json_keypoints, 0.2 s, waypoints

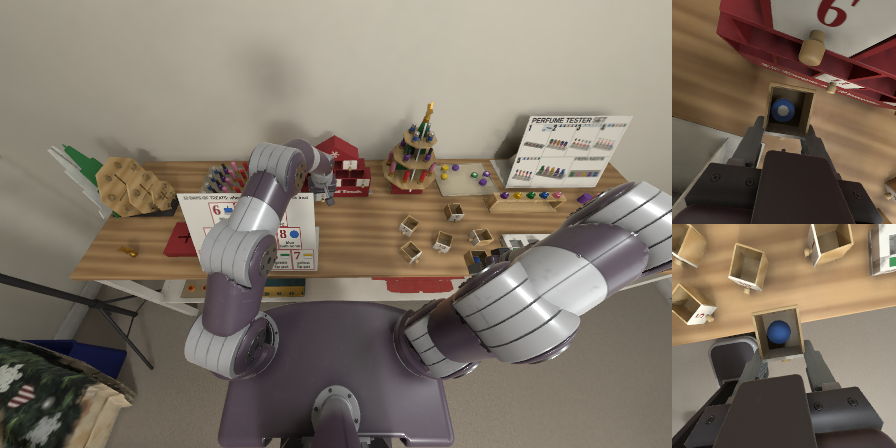R 276 -462 119, 26 0 -97, 1 -100 0, 52. L 586 51 109, 25 4 -97, 14 -99 -1, 52. Base. Head 0 57. Camera 13 -2 791, 54 0 -84, 0 -100 0
{"right": {"points": [244.7, -462.0, 235.1, 275.4, -426.1, 119.1, 276.0, -497.8, 119.2]}, "left": {"points": [556.4, 45.9, 225.4, 591.1, 15.5, 109.0, 580.8, 86.6, 109.5]}, "base": [0.0, 0.0, 0.000], "head": [-0.001, 0.994]}

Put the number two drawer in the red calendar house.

{"right": {"points": [244.7, -462.2, 235.0, 275.5, -431.3, 119.0, 276.0, -493.0, 119.1]}, "left": {"points": [563.6, 45.2, 216.2, 598.4, 19.5, 100.0, 589.5, 80.8, 100.3]}, "base": [0.0, 0.1, 0.000]}
